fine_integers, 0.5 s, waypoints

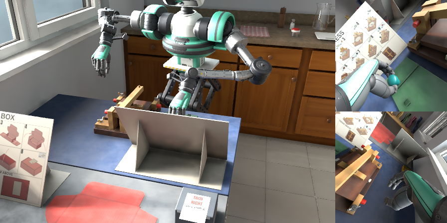R 459 -248 967, 0 0 -100, 98 21 0, 30, tips 15 24 125, 24 70 126, 6 69 125, -10 40 66, -21 39 60. L 496 188 834, 1 0 -100, -100 2 -1, 27, tips 15 -26 124, 23 -68 125, 6 -68 125, -10 -41 57, -21 -41 52. Base. Camera 1609 800 1542, -76 -45 -46, -51 86 0
45927,-24766,96694,19773,24387,-40,3049,1548,2391,12466,2402,6960,12568,581,6920,12533,-1008,4005,6604,-2102,3868,5979,49592,18833,83391,-22008,22353,-56,2687,1464,-2624,12433,2343,-6783,12515,573,-6840,12532,-961,-4112,5701,-2145,-4090,5163,0,0,0

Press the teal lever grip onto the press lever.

45929,-24805,96682,19775,24389,-31,3061,1565,2392,12468,2415,6997,12574,578,6841,12526,-1017,4021,6519,-2067,3859,5984,44084,7351,88551,-22017,22356,79,1168,1666,-5124,11630,2223,-5631,12215,555,-5534,12032,-982,-4357,5550,-2104,-4065,5185,-3,7,0
